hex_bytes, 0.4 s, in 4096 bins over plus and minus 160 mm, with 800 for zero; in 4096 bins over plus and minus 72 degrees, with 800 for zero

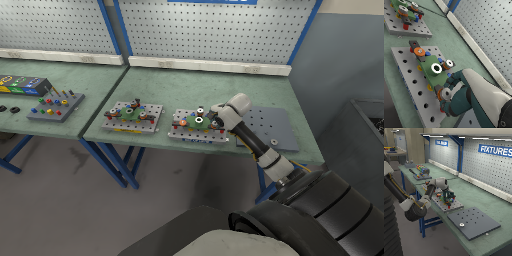R 112 587 520, 0 100 0, -39 0 92, 32, tips 15 23 124, 24 71 125, 7 70 125, -10 40 65, -21 39 59. Base. Head -30 50. Camera 1535, 0 77 64, 100 0 0

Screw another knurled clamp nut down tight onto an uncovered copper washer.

8098018028037FA7CBDEF8008208008017D18017F37F7806800800800800800800800800800800800
